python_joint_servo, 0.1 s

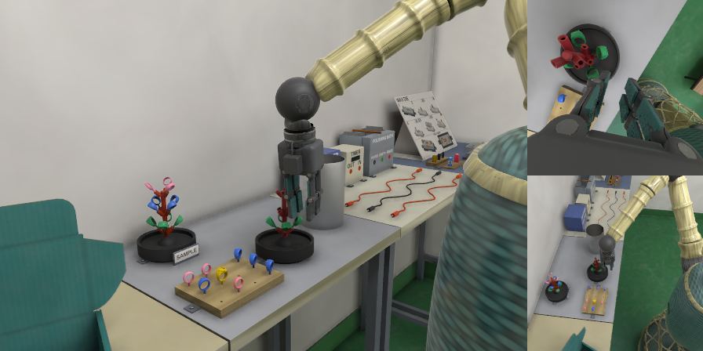R joints 158 32 28 127 126 62 133, 560 -216 954, 2 -13 -99, -98 -18 0, 28. Torso joints 472. Camera 41 515 1261, 63 -73 -26, -76 -65 -2
arm.servo_j([2.764, 0.564, 0.487, 2.219, 2.204, 1.079, 2.315])
arm.gripper.move(0.028)
torso.move(0.472)

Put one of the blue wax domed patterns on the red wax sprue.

arm.servo_j([2.721, 0.516, 0.561, 2.227, 2.079, 1.069, 2.106])
